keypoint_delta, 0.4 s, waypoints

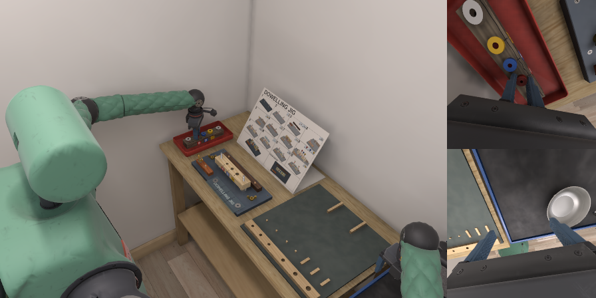R 498 1011 598, 0 100 0, 53 0 -85, 110. L -123 1163 1476, 0 100 0, -21 0 -98, 21. Camera 1210, 0 65 76, 100 -1 0

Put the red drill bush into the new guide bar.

R500500500500500500500500500 L500474500502500510498500492
